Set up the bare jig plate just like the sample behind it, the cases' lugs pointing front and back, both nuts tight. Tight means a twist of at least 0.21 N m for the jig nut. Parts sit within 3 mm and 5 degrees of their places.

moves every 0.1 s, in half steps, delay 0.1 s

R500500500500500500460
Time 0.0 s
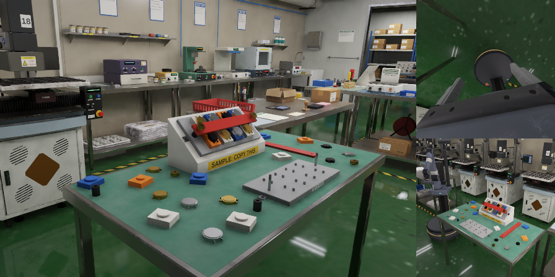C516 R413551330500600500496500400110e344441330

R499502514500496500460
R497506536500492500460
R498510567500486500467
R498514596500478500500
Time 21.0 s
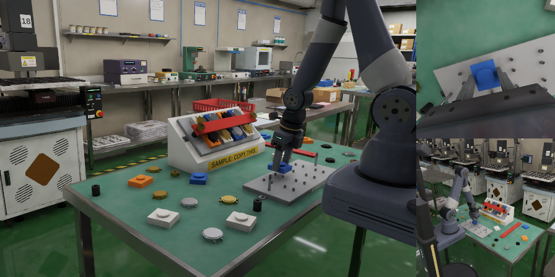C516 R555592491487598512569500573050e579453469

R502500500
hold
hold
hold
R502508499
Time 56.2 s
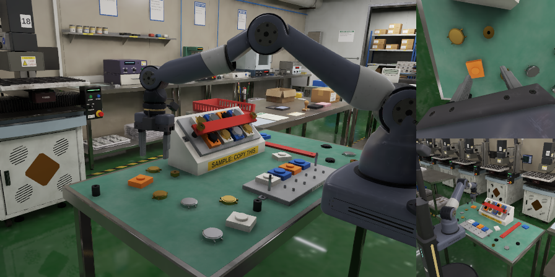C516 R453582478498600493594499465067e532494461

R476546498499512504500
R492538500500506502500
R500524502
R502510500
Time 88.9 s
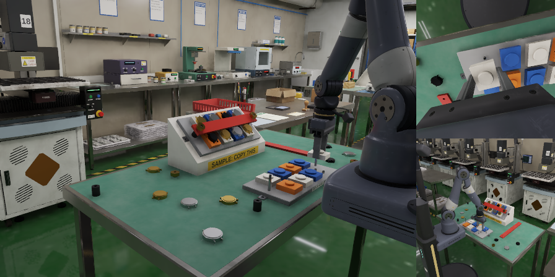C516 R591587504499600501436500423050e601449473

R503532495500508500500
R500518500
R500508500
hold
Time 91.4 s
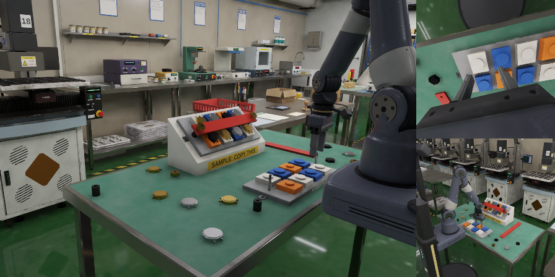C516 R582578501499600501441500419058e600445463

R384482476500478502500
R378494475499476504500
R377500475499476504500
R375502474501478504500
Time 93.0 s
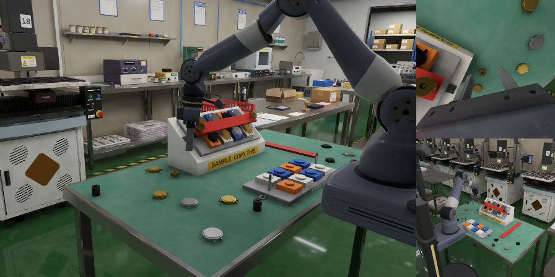C516 R476576490493600499507500400058e548472464

R393506561500476502500
R406524558499478504500
R424544550501480504500
R453558534501484504500
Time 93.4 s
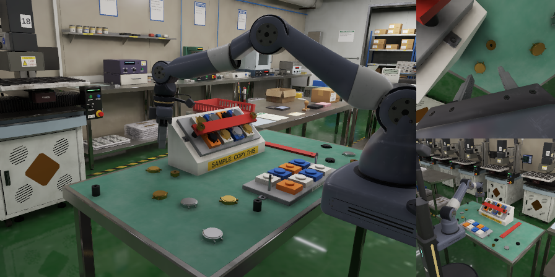C516 R457580500493600497522499403058e537491470

R477562519500488502500
R492550508500492502500
R500534502
R502516500501500502500
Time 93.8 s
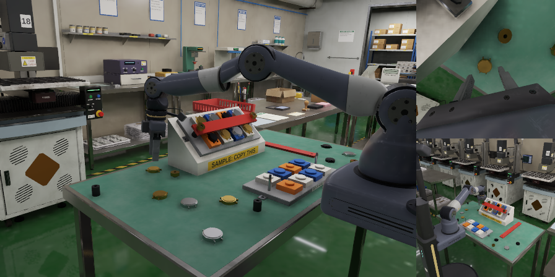C516 R451592504492600497530499405058e531508473

R502506500
R502500500
hold
hold
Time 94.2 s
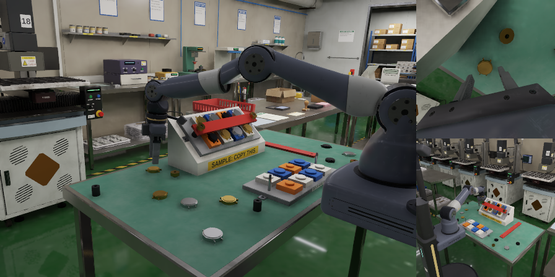C516 R452594504492600497530500405058e531509473

hold
hold
hold
R504496501
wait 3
R504518499
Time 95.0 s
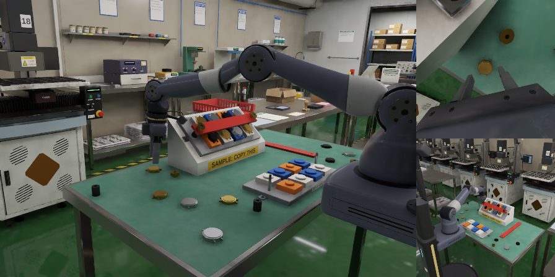C516 R452593504491600497530500405058e531509474

R504534501
R502540500
R502534500
R502522499
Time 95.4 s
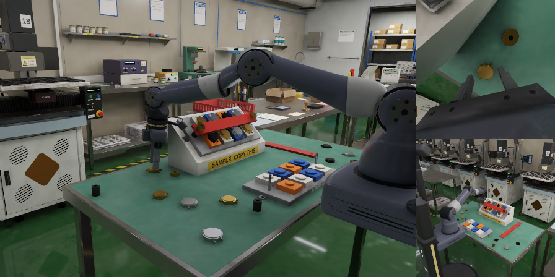C516 R452599504492600497530500405058e531512474

hold
hold
R502498500500502500472
hold
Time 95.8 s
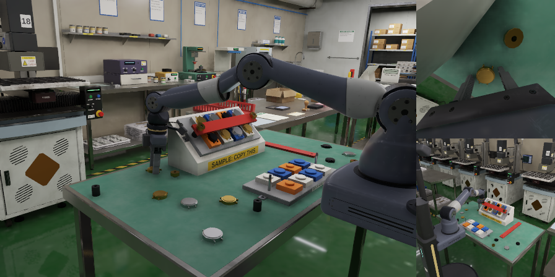C516 R452602504491600497530500405058e530514474

R502498500500500500500
hold
hold
hold
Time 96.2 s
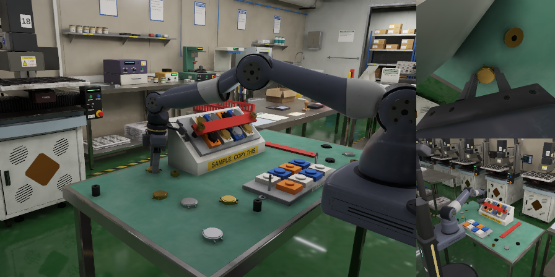C516 R452603504492600497530500404040e530515474

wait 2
R504476499500492500500
R507454498500480500500
R516434492500462500500
R528428484500448500500
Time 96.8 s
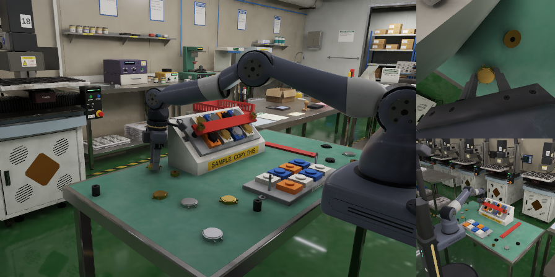C516 R452598504492600497536500407040e531511474

R546432472500442500500
R560446463498440500500
R573464454498436500500
R580480451500436500500
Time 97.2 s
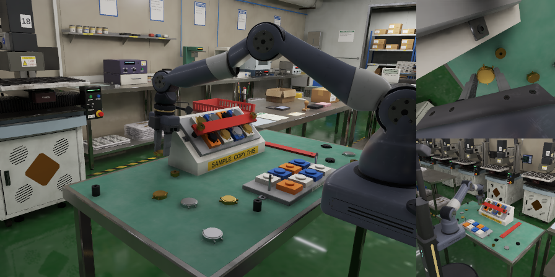C516 R461585498494600494571500430040e537492471

R584490450500436500500
R585496454500436498500
R586498459500436498500
R587498463498436500500
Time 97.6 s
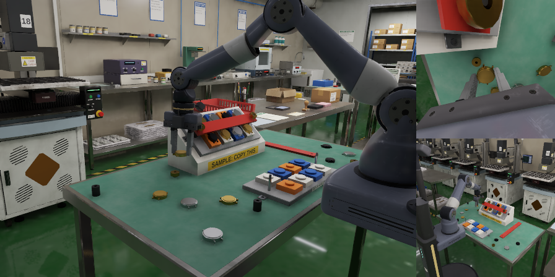C516 R478582488497600492596500471040e545476466

R592498468498434500500
R593498473500436500500
R593498479500436498500
R594498485500436498500
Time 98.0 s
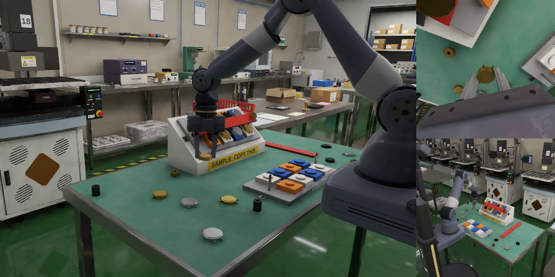C516 R497582481501600491598501519040e554465462

R595498490500436500500
R596498492500436500500
R596498494500436498500
R596500496500434498500
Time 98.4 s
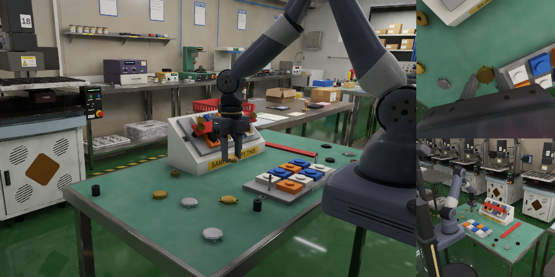C516 R517582479505600493578500562040e564458460

R595504498500436500500
R589508497500438500500
R569516496500450498500
R548524497500462498500
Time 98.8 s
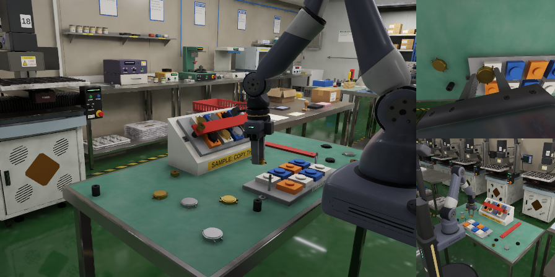C516 R539583478508600497536500593040e573452459

R525528500500478500500
R508526502500492500500
R502518500
hold
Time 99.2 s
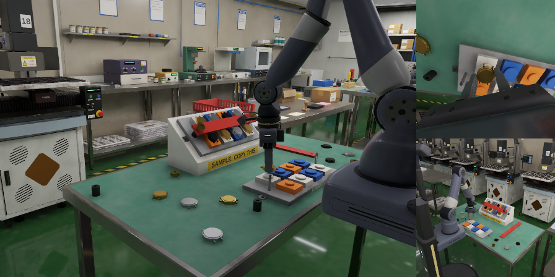C516 R544589478509600498523500597040e570454462

hold
hold
R500508500
R500518502500502500500
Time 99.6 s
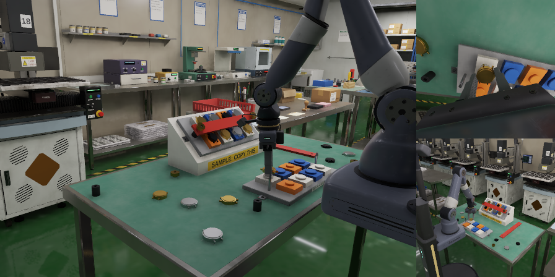C516 R544590478509600498523500597040e570454462

R500520502
R500514500
R502512500
R502508500
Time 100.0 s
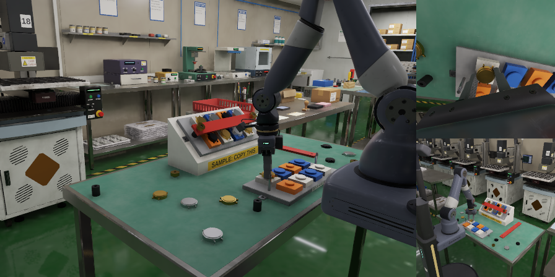C516 R543594478509600498524500597040e567456463

R502504500
hold
hold
R502498500
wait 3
R500500500500500500510
R500500500500500500508
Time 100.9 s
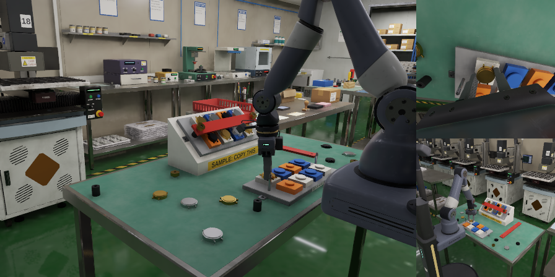C516 R543595478509600498524500597040e566457464

hold
hold
R502492499
R500472498500504502500
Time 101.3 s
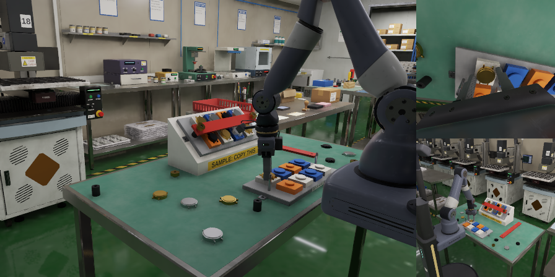C516 R543594478509600498524500597048e567457464

R490458491500512502514
R464456479501522502500
R435466462501532502500
R409482450501540502500
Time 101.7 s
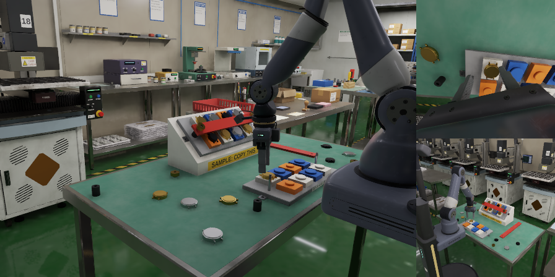C516 R538586475507600498535499594062e571453459

R395494442501546504500
R391498439501546504500
R392500437501546504500
R390500437503548505500
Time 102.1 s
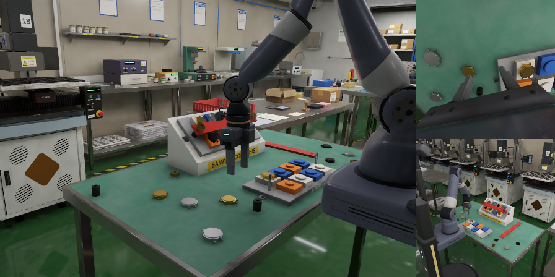C516 R515585462504600498564499577062e563456452

R393500440503546505500
R395502442503544505500
R409510450501540502500
R437524464501532502500
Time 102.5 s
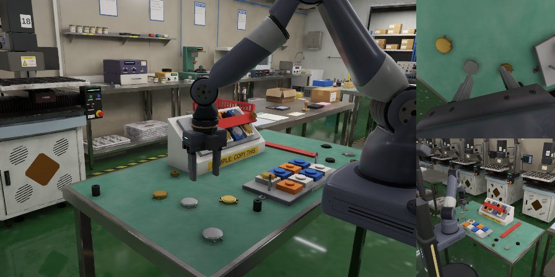C516 R492586449501600499586499551062e551464445

R463532481501522502500
R485532494
R498524500500504502500
R504514501
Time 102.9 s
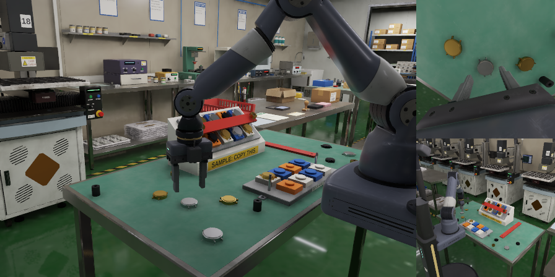C516 R485592445501600500592499539062e544471442

hold
hold
hold
R502516500
R502534500500502500500
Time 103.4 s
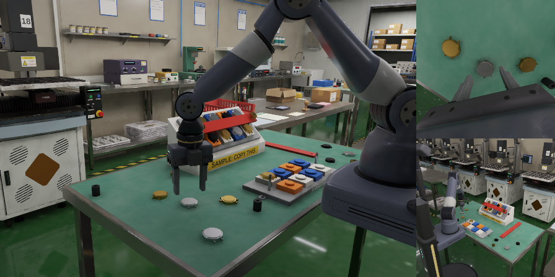C516 R485594445500600500592500538062e542473442

R502542500
R502536500
R502522500
hold
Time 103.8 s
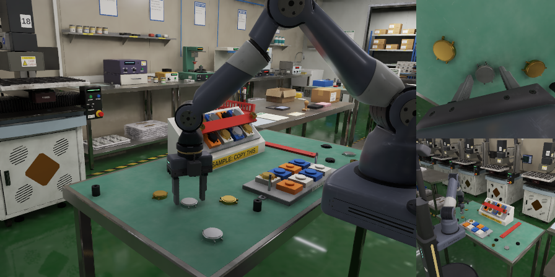C516 R485602445500600500593500537062e539477442

hold
R502498500500500502472
hold
hold
